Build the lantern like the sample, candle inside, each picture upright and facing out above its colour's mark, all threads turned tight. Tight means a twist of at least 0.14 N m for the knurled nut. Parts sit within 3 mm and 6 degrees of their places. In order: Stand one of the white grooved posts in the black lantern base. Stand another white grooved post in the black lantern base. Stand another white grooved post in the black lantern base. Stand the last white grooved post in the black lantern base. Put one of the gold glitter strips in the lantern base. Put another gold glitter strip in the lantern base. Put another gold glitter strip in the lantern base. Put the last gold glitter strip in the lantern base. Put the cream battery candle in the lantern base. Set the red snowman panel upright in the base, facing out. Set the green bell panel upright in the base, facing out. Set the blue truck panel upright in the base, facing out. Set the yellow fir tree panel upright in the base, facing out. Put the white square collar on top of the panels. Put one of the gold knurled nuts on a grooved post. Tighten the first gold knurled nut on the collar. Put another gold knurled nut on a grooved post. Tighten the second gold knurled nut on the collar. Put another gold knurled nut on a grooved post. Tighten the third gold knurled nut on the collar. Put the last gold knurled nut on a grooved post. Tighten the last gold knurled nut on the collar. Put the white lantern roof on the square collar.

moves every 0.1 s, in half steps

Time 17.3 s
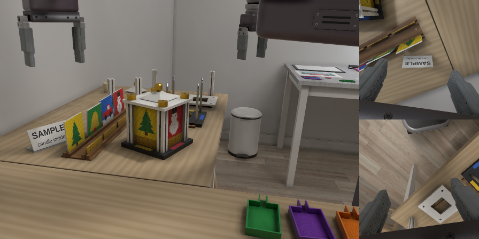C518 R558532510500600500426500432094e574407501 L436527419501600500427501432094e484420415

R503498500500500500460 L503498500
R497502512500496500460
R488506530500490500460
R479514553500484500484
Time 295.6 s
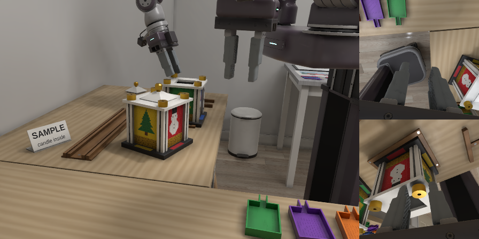C518 R497546500538590477552500585031e518440520 L527527391500600501410500544032e558411414

R503500503506484511500
R504502505510468522500
R504502502513450536500
R503502500513442541500
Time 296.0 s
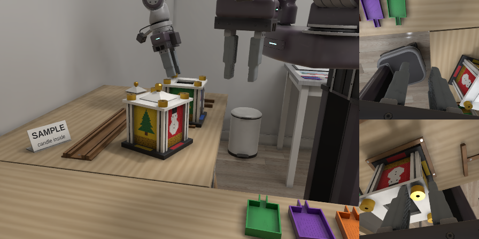C518 R497547501530595487537500593031e522436516 L527527391500600501410500544032e558411414

R500500500508442542500
R500500500504450537500
R500498500503466526500
R500498500501480514500
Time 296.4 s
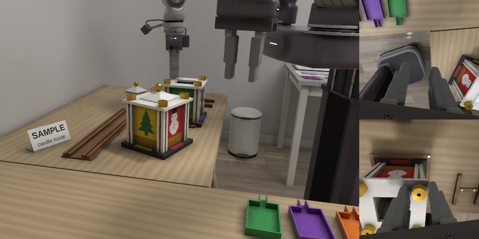C518 R497547500503600500497500600031e530431512 L527527391500600501410500544032e558411414

R500500500499492506500
hold
hold
hold
hold
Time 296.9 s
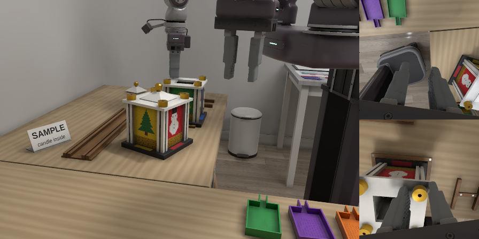C518 R496547500500600500493500600031e531430512 L527527391500600501410500544032e558411414

R504498502
hold
R503498503
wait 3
R503498500500550500483
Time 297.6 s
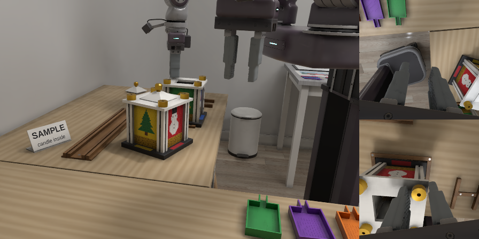C518 R497547500500600500494500600031e531430512 L527527391500600501410500544032e558411414

R503498500500598500500
R501498502500620500500
R501498502500622500500
R503498503500624500492
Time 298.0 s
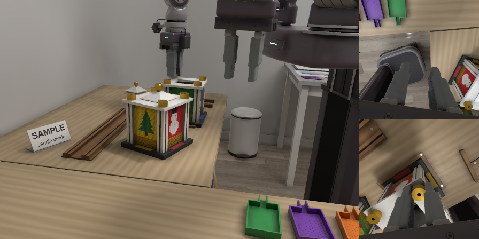C518 R497547500500600500566500575020e531430512 L527527391500600501410500544032e558411414

R503498503500622500500
R503498503500622500500
R504498502500622500500
R504498502500624500500
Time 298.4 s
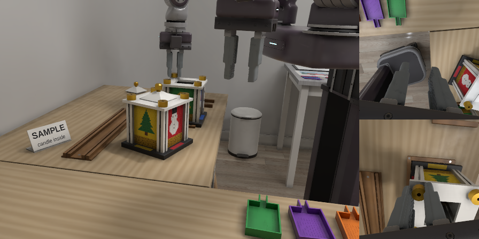C518 R496547500500600500600500508020e531430512 L527527391500600501410500544032e558411414

R504500502500624500500
R504500502500622500500
R504500502500622500500
R504500502500622500500
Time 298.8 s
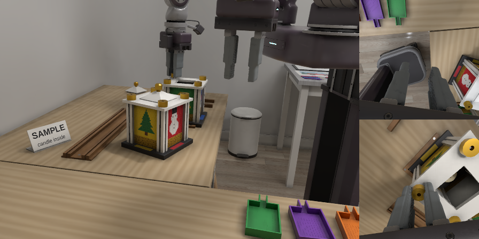C518 R496547500500600500560500420020e531430512 L527527391500600501410500544032e558411414

R504500502500622500500
R504500502500622500500
R504500502500622500500
R504500502500622500500
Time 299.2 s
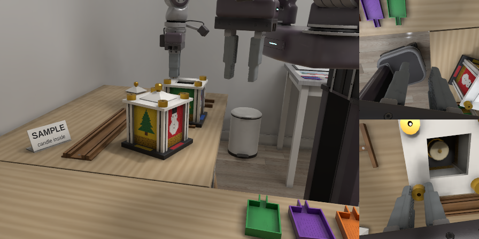C518 R497547500500600500475500403020e531430512 L527527391500600501410500544032e558411414

R503500500500622500500
R503500500500624500500
R503500500498622501500
R503500500498622501500
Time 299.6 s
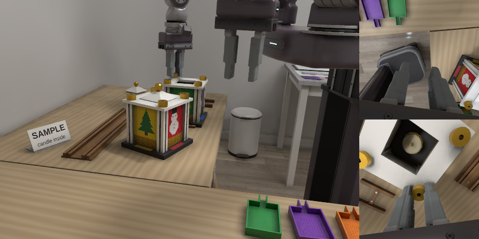C518 R497547501500600500409500459020e531430512 L527527391500600501410500544032e558411414

R503500500500622500500
R502500499500622500500
R502500499498622501500
R500500500498622501500
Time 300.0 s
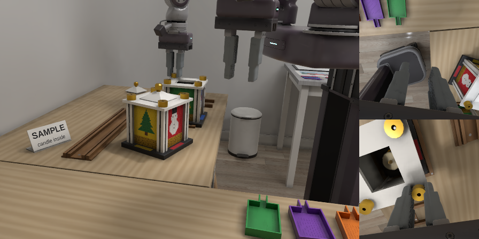C518 R497547500500600500406500534020e531430512 L527527391500600501410500544032e558411414

R500500500500614500500
R500500500500574500500
R500500500498528501500
hold
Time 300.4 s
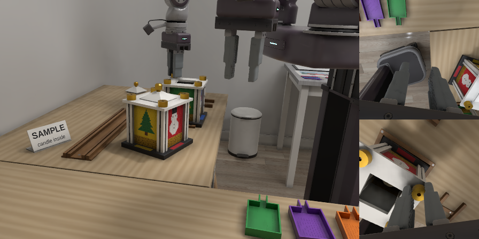C518 R497547500500600500447500585020e531430512 L527527391500600501410500544032e558411414

hold
R501500502500450500510
R501500502500400500508
R501500502500378500500
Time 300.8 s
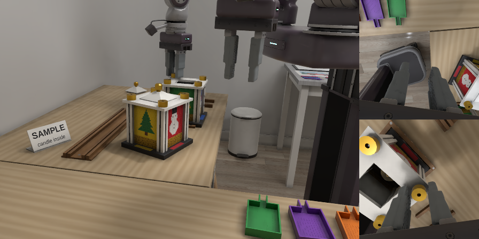C518 R497548500501600500428500570030e531430512 L527527391500600501410500544032e558411414

R501498502498378501500
R501498502498378501500
R501498502500378500500
R503498500500376500500
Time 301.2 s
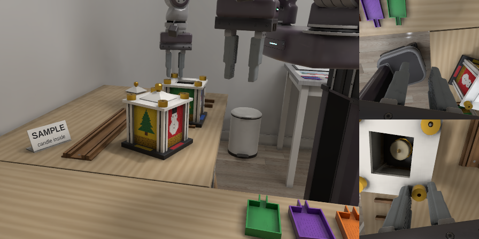C518 R497548500500600500402500478028e531430512 L527527391500600501410500544032e558411414

R503498500500376500500
R501498502500376500500
R501498502500376500500
R501498502500378500500
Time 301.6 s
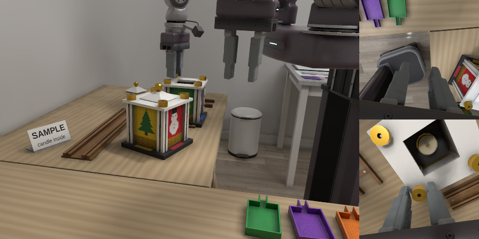C518 R497547500500600500457500410028e531430512 L527527391500600501410500544032e558411414

R503500503500378500500
R501500502500376500500
R503498500500376500500
R503498500500376500500
